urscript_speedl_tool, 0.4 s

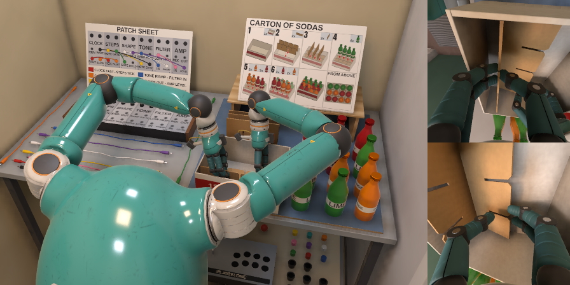R 136 893 946, 3 94 -35, 26 33 91, 25, tips 0 -16 145, 12 22 146, -12 30 147. L 16 850 900, 29 94 -17, 29 8 95, 0, tips 0 7 143, 12 -7 145, -12 -6 146. Base. Camera 955, -1 63 78, 100 2 0

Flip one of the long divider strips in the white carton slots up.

speedl(in_tool([-0.002, -0.002, -0.004, 0.00, 0.00, 0.00]), a=5) # right
rq_move(235) # right
set_thumb([0.000, 0.000, 0.000]) # right
set_index([0.000, 0.001, 0.002]) # right
set_middle([0.000, 0.000, 0.000]) # right
speedl(in_tool([0.000, 0.000, 0.000, 0.00, 0.00, 0.00]), a=5) # left
rq_move(255) # left
set_thumb([0.000, 0.000, 0.000]) # left
set_index([0.000, 0.000, 0.000]) # left
set_middle([0.000, 0.000, 0.000]) # left
set_base([0.000, 0.000, 0.000])
